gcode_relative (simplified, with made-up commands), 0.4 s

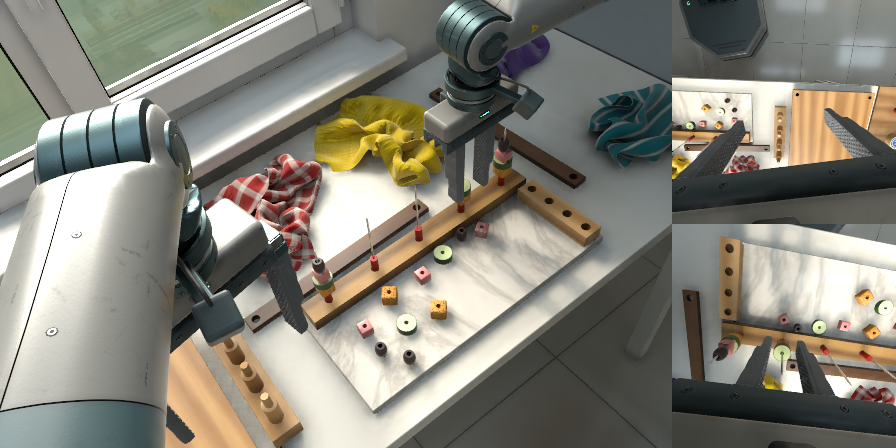R 587 -106 108, 1 0 -100, 17 99 1, 39. L 507 348 301, 0 0 -100, 0 100 0, 128. Camera 219 409 780, 54 -38 -76, -70 -69 -15

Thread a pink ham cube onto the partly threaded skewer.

T1 G91 G1 X-44.9 Y7.0 Z19.3 A-0.2 B-3.4 C9.4 S39.4
